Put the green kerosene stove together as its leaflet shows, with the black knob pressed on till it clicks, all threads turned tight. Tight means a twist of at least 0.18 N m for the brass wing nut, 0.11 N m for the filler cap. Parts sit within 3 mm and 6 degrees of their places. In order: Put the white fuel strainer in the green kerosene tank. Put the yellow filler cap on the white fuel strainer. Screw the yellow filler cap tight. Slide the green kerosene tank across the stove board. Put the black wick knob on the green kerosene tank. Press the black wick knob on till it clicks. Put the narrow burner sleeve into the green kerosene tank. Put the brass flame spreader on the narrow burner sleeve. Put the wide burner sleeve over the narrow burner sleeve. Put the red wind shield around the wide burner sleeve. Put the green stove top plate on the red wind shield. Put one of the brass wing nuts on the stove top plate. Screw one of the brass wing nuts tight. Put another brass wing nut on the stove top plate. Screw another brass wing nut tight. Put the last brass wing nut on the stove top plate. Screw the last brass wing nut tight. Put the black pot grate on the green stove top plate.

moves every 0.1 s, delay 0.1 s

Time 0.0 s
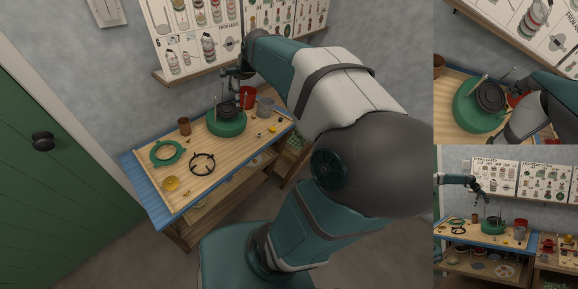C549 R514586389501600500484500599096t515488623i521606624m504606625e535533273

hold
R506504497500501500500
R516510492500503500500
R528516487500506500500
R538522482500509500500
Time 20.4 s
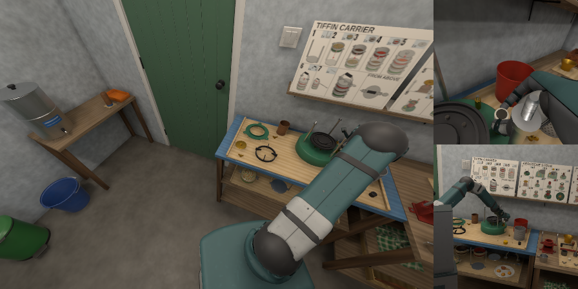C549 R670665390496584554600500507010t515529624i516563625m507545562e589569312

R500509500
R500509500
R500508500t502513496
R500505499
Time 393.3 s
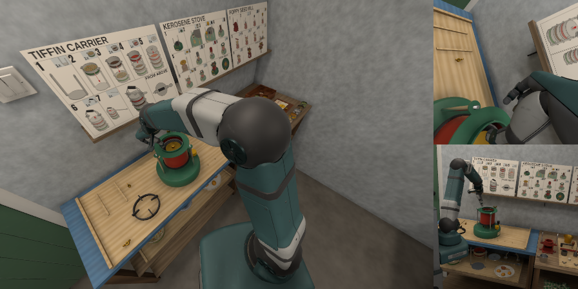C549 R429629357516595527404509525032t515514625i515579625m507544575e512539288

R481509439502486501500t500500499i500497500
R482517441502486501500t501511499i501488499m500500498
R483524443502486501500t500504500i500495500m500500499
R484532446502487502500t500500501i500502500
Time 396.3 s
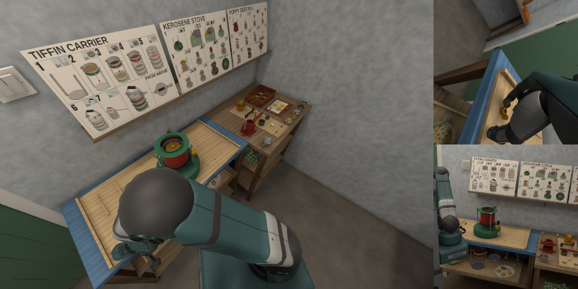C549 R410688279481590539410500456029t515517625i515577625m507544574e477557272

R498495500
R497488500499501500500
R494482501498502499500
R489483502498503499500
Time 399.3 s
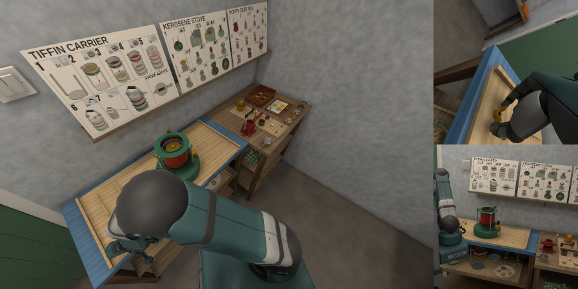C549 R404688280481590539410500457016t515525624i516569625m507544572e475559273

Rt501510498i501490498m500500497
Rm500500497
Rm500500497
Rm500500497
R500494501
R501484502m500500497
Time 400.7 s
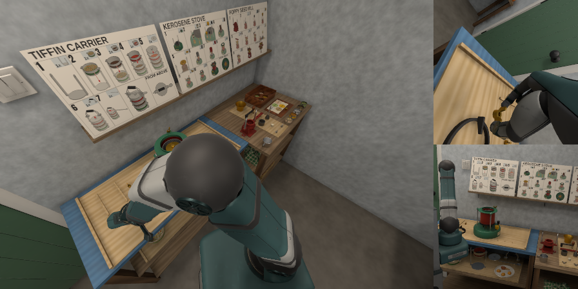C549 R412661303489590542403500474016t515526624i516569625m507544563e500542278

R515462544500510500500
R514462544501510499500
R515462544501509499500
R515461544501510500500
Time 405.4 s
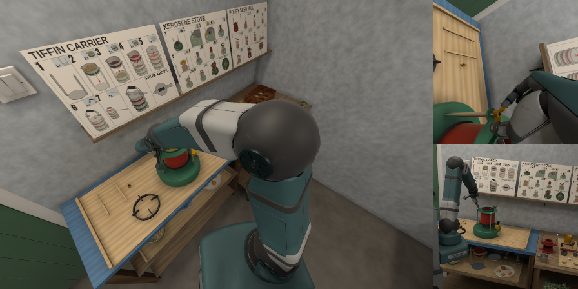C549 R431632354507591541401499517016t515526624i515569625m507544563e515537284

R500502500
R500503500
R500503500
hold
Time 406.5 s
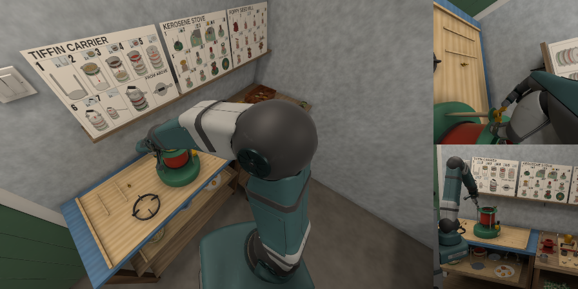C549 R431633354507591541401500517020t515523624i515572626m507544563e515538285

Ri500505500m500500506
Rt500496500m499501507
Rm499500506
Rm500500505
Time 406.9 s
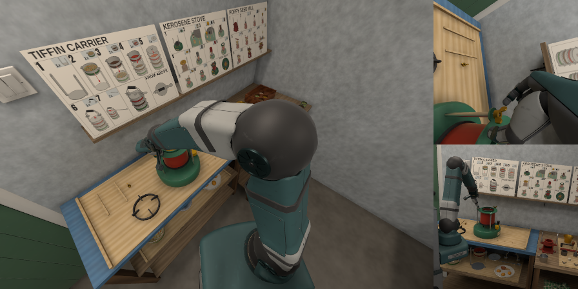C549 R431633354507591541401500517029t515517624i515577626m506544571e515538285

hold
hold
R501491500500501501500m500500501
R502484500499503502500
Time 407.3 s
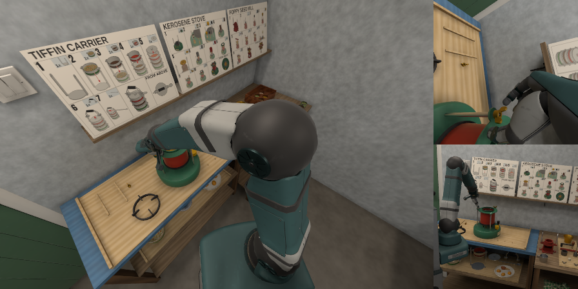C549 R431632354506591541401499517029t515516624i515577626m507544574e516537284

R505485499495509506500
R509492497492515510500
R512496496489519513500
R513496495487522515500
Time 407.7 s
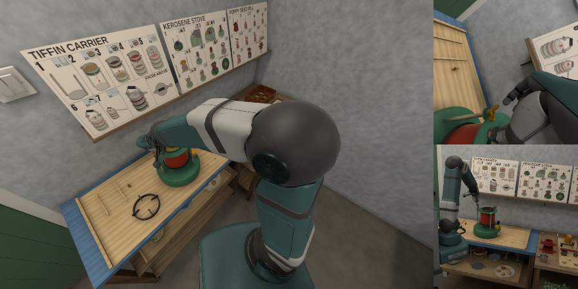C549 R434628353501595530407489536029t515516624i515577626m506544574e520536281

R513497495487521515500
R512498496488519513500
R510498497491514510500
R507499498494509507500
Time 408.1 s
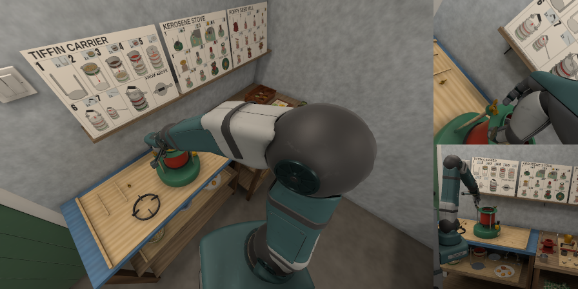C549 R438627350488598515424482562029t515516624i515577626m506544574e525535278

R504499499497505504500
hold
hold
hold
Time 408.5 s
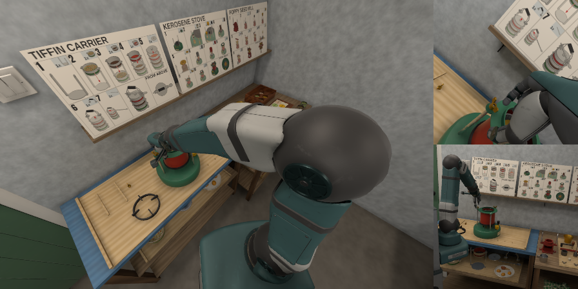C549 R439627350485598513427481566029t515516624i515577626m506544574e526534277

Rt500516500i505490500
Rt500519499
Rt502527493
Rt504526491i502497500
Rt504525489
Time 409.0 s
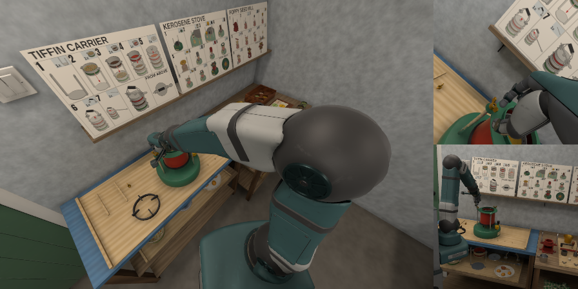C549 R439627350485598513427481566001t516539621i520568626m506544574e526534277

Rt504519491
Rt503517492
Rt503513493
Rt502510494
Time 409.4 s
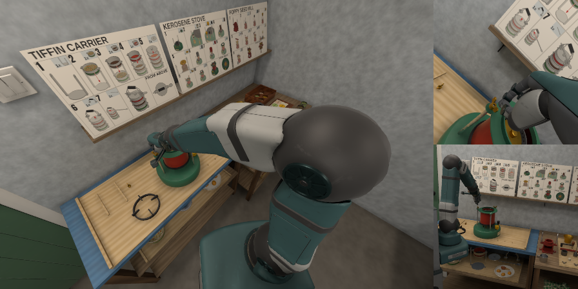C549 R439627350485598513427481566000t520562612i521568626m506544574e526534277

Rt502507495
Rt501505496
Rt501505497
R499501500
R492505498500498500500
R486509496500497500500
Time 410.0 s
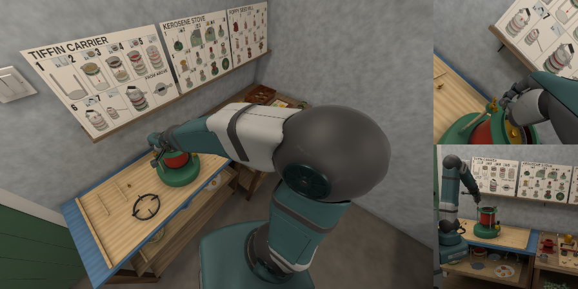C549 R438627350485598513427481566000t521565611i521570626m506544575e525535278

R488513497
R494515499500499500500
R495510502
R493504506
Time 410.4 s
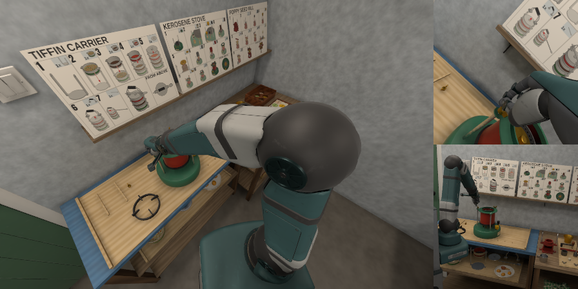C549 R434633349485598512425481563000t521565611i521570626m506544575e520536281

R493500509
R496500511500501500500
R501499511500502500500i500496499
R504499511500502500500i499496499
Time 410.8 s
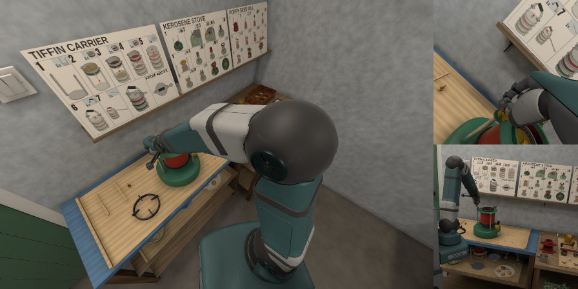C549 R432633353486598513426481564000t521565611i522570626m506544575e518537283

R507500510500503500500i499497499
R510500508i499496499
R512501504500502500500i499493498
R513500501500502500500i499490498
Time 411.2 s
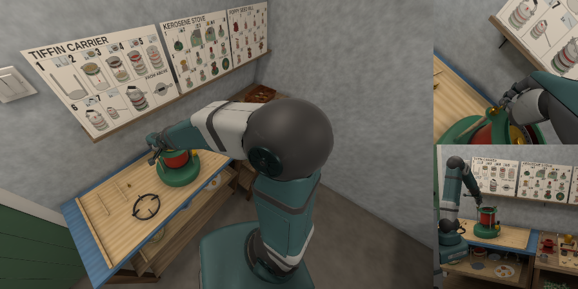C549 R435633356486598513428481566000t521566611i522571626m506544575e519536283

R512500497i498487497
R511500494
R508500491i499487497
R505500489500499500500i500492498
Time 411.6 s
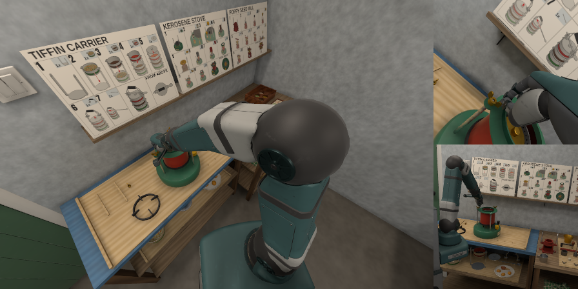C549 R439633354486598513429481567000t521565611i520569626m506544575e522535281

R501500488500498500500i501496499
R498500488500498500500i501497500
R494500490500497500500i501497500
R491499492i501495500
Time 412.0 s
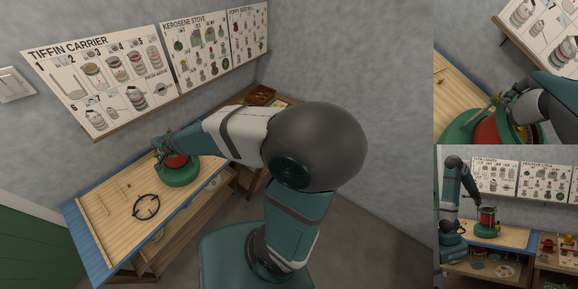C549 R439633350486598513427481566000t521566610i521571626m506544575e523535279

R488500495500498500500i501492499
R486500497500498500500i501488498
R486500501500498500500i500488497
R488500506i500491497
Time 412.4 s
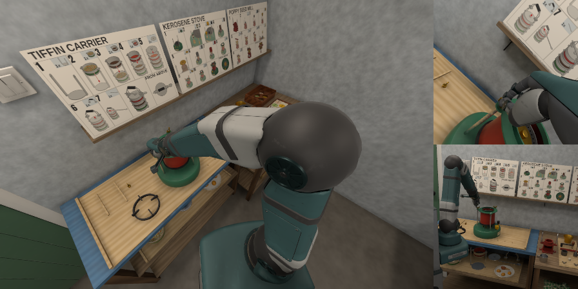C549 R435633349485598512425481564000t521565611i522568626m506544575e521536281

R491500509500500500500i499496499
R494500511500501500500i499498500
R498500511500502500500i499498500
R502500512i499498499
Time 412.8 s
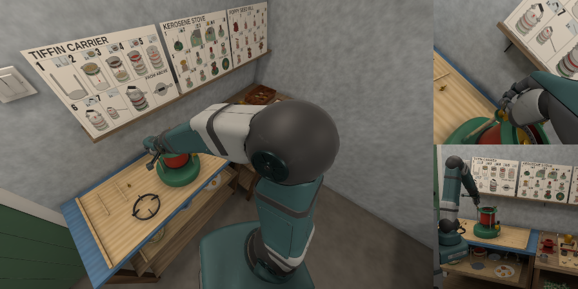C549 R432633352486598512425481564000t522565611i522570626m506544575e518537283

R506500510500502500500
R509500508500503500500
R511500505i499494499
R513500503500502500500i499490499
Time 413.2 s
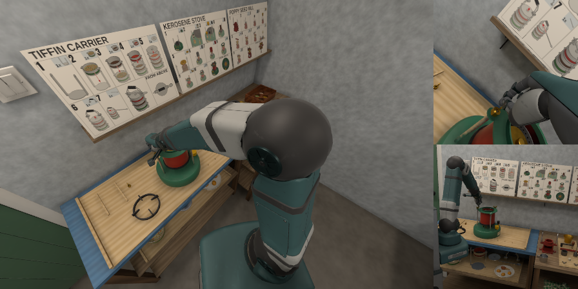C549 R434633356486598513428481566000t522566610i522571626m506544575e519537284

R513500499i499489498
R512500495500501500500t501504497i499488498
R509500492t501504496i499486497
R506500490500499500500i499486496
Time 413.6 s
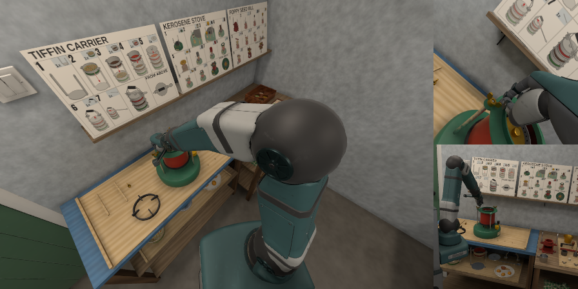C549 R439633355486598513429481568000t521566611i521570626m506544575e522536281

R503500489i499486496
R499500488500498500500t501505496
R495500489500497500500i500495499
R492500491500497500500t501505497i501498500
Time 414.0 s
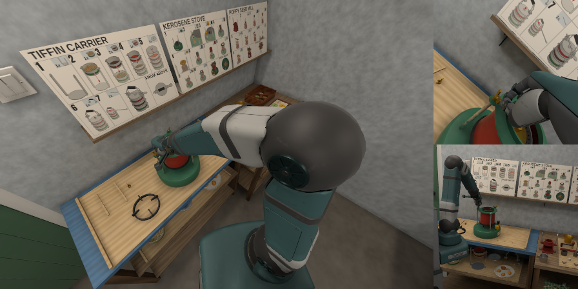C549 R439633350486598513427481566000t521565610i520568625m506544574e523535279

R490500494i501498500
R487500497500498500500t501505497
R486500501500498500500i502495499
R488500504i501493498
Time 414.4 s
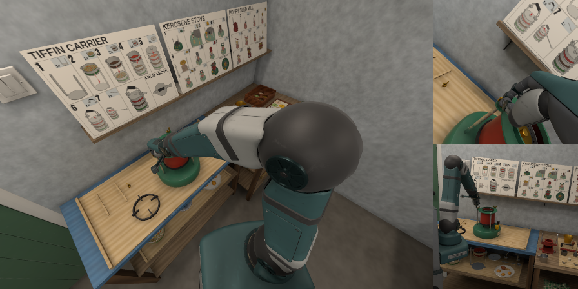C549 R435633349486598513425481564000t521565611i521569626m506544574e521536281

R490500508i501492497
R492500509i499492498
R496500507i499496499
Ri498498500
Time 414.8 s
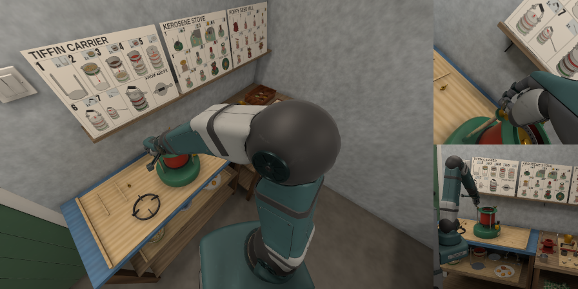C549 R432633351486598512425481563000t522565610i523569625m506544574e518536283

Ri499498500
Rt500505496
R500500501
R500500502
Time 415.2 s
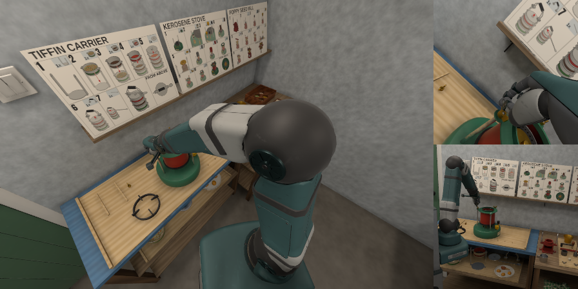C549 R432633352486598513425481563000t521566610i522571626m506544575e518536283

R501500506500501500500t501504496
R502500510500502500500i499496499
R504500511500503500500
R507500509500503500500i499494499
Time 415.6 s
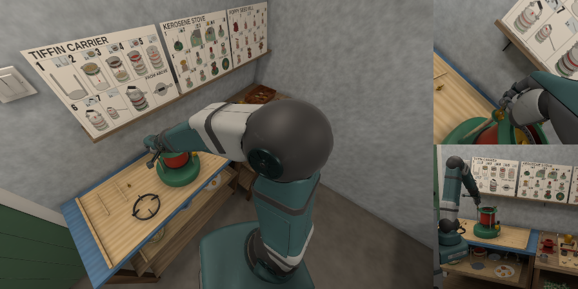C549 R432633354486598513426481565000t522566609i522570626m506544575e518537284

R511500506i499491499
R512500503500502500500i499490499
R513500500500502500500i499489499
R512500497i499488498
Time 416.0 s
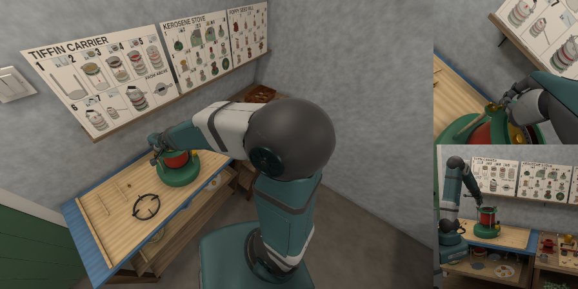C549 R436633356486598513428481567000t521566610i521570626m506544575e520536283

R510500493i499486496
R508500491i499487497
R505500489500499500500i499488497
R501500488500498500500i500493498
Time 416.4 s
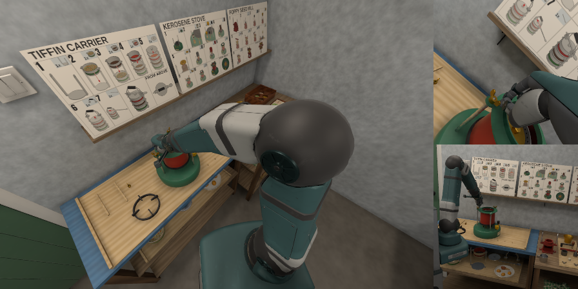C549 R440633353486598513429481567000t521565610i521569626m506544574e523535280

R496500488500498500500t501505497i501495498
R493500490500497500500i501497499
R490500493
R488499496500498500500i501494499
